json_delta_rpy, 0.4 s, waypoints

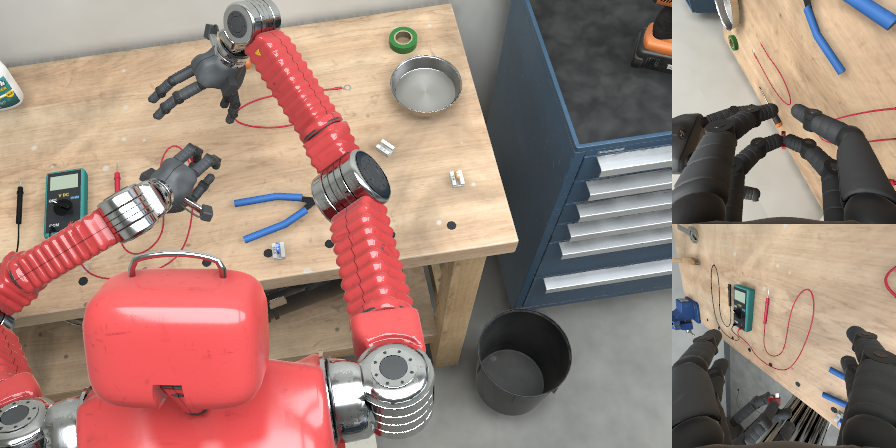R 661 22 1068, -5 59 -81, 22 -78 -59, 126, tips 18 -74 147, 18 74 146, -18 74 147, -18 -74 146. L 538 15 1052, 68 -41 -61, -37 52 -77, 12, tips 18 14 146, 18 -14 146, -18 -8 143, -18 8 143. Camera -255 -177 2243, 47 -2 -88, -14 -99 -5

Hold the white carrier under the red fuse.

{"right": {"position": {"x": -1.4, "y": -26.4, "z": -7.0}, "rotation": {"roll": -0.9, "pitch": -3.6, "yaw": 0.9}, "grip": 0.88, "thumb": {"thumb_x": 0.0, "thumb_y": 13.4, "thumb_z": 0.1}, "index": {"index_x": 0.0, "index_y": -10.0, "index_z": 0.2}, "middle": {"middle_x": 0.0, "middle_y": -9.5, "middle_z": 0.1}, "ring": {"ring_x": 0.0, "ring_y": 10.1, "ring_z": 0.2}}, "left": {"position": {"x": -1.0, "y": -5.9, "z": 6.6}, "rotation": {"roll": -2.5, "pitch": 3.6, "yaw": -0.3}, "thumb": {"thumb_x": 0.0, "thumb_y": -0.5, "thumb_z": -0.2}, "index": {"index_x": 0.0, "index_y": -0.9, "index_z": 0.1}, "middle": {"middle_x": 0.0, "middle_y": 17.4, "middle_z": -9.5}, "ring": {"ring_x": 0.0, "ring_y": -17.5, "ring_z": -9.6}}}
